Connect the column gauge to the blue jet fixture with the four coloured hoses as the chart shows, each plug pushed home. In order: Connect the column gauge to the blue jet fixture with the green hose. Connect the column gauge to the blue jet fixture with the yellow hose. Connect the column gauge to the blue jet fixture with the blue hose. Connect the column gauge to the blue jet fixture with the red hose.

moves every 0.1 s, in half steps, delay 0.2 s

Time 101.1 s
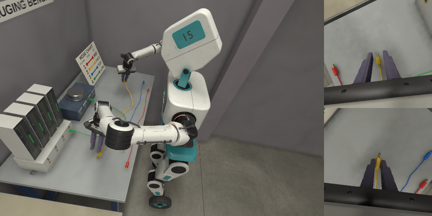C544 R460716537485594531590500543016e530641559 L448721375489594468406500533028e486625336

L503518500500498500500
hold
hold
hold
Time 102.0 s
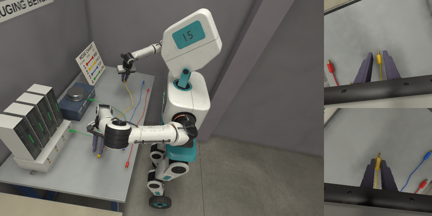C544 R460716537485594531590500543016e530641559 L449728378490594468405500531028e483629340

L502538504
L500530500
L500520500
L500510500e499512494
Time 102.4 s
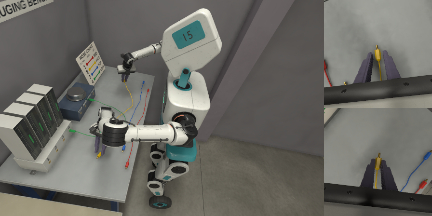C544 R460716537485594531590500543016e530641559 L450737380490594468405500530028e481633343

hold
hold
hold
L500500500500500500472
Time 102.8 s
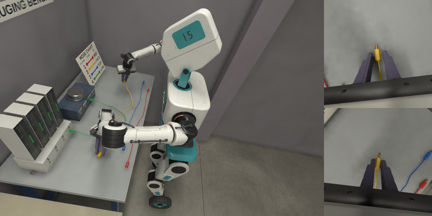C544 R460716537485594531590500543016e530641559 L450739380490594468405500531028e481635343

hold
hold
hold
hold
hold
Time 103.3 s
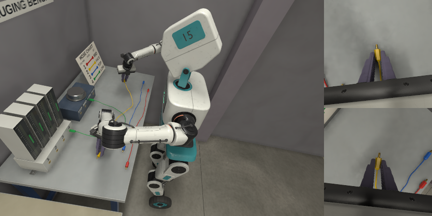C544 R460716537485594531590500543016e530641559 L450739380490594468405500531015e481635343

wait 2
R492500491500494500500 L500488500
R485500481501486498500 L498474499500502500500
R476500472500478497500 L496460499500504500500
R468500463497474498500 L494452498500506500500
R463500457497468498500 L490446497500512500500
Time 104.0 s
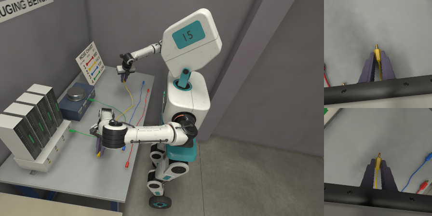C544 R457716535484594530587499550016e527640558 L450735380489594468405500532015e482632341

R461500452497464498500 L484446495500518500500
R459500451497464498500e466486479 L476452495498524499500
R459500451497466498500e466486479 L470458493498530499500
R464498455497468498500 L466468492500534500500
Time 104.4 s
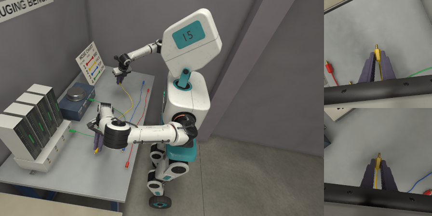C544 R449716525480595524572498569016e520638554 L447723379485594469409500542015e485626338

R469500461498470499500 L466476492502536501500
R471500465498474499500 L466484492499536502500
R474500468498478499500 L465488493499536502500
R476500472498480499500 L465492493500536500500
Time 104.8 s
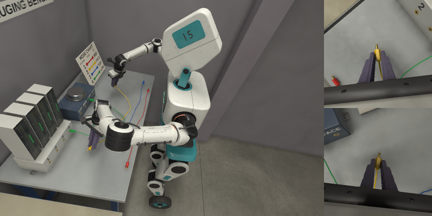C544 R441716516477596517553498585016e514637550 L440717377478594474423500564015e487624333

R479500474498482499500 L466496492500536500500
R481500475498482499500 L466498492500536500500
R481500478498484499500 L468500493502536501500
R481502478498484499500 L468502493502536501500
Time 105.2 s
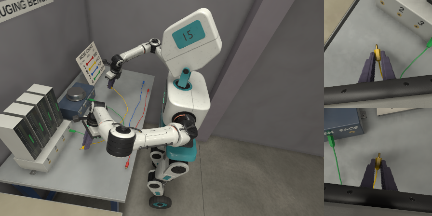C544 R436716509476596512540498592016e509637547 L432715376472594481444500583015e489626329

R481502478498484499500 L466504495500536500500
R480502477498484499500 L466504495500536500500e504506491
R480504477498484499500 L465504493499536502500
R480508477500482497500 L465506493499536502500
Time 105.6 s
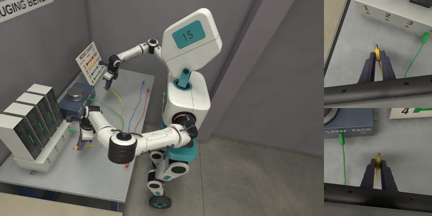C544 R433716505476597509530499595016e507638545 L426716375468594489466500594015e491628326

R479510479501484498500 L465512493500536500500
R477516480500484500500 L464516495502536501500
R475524483497486500500 L464524495502532501500
R474538488498490499500 L467536497499520502500
